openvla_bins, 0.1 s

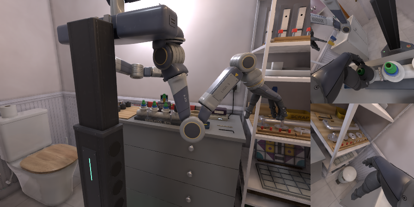R 426 50 633, 0 97 24, 100 0 2, 96, tips 15 -12 123, 21 106 124, 4 106 125, -13 107 122, -28 104 102. L 153 17 1056, 1 97 23, 4 -23 97, 47, tips 14 -15 124, 24 -77 126, 6 -77 126, -10 -43 55, -22 -42 51. Base. Camera 388, -1 -97 -24

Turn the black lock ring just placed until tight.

128 128 128 128 128 128 255 128 128 128 128 128 128 128 128 128 128 128 128 128 128 128 128 128 128 128 125 128 135 128 129 128 128 127 128 128 127 128 128 128 128 128 128 128 128 128 128
